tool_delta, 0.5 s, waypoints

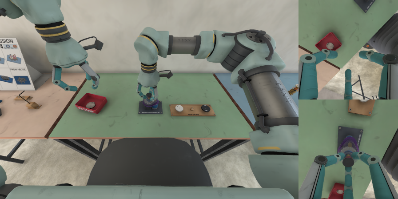R -1 360 343, 0 100 0, -38 0 -93, 21, tips 0 -18 145, 17 9 146, -16 9 146. L -229 235 282, 0 100 -1, 93 -1 -37, 59, tips 0 38 139, 32 -19 139, -33 -19 139. Base. Head 0 48. Camera 454, 0 75 66, 100 0 0

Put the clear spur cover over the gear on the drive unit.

R501500512500500500485t500514494i480490489m518489489 L500500500500500500499t500499500i500500500m500500500 B500500500
